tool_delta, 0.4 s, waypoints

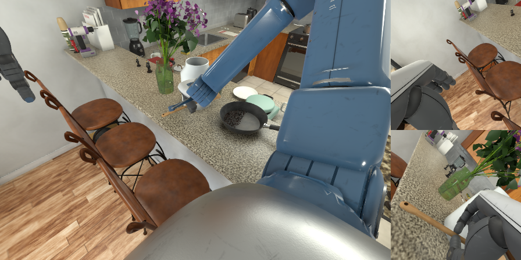R -28 489 677, 5 94 34, -36 -30 88, 0, tips 24 55 154, 26 81 156, 9 64 89, -15 60 80, -31 59 72. L -432 206 385, 0 100 0, 71 0 -70, 136, tips 21 15 175, 30 -149 177, 6 -149 178, -18 -150 173, -40 -147 146. Camera 572, 0 69 72, 100 0 0

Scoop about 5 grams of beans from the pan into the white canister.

R447479481508505457500t501511494i502488494m500499501r500500500l501499500 L498499500
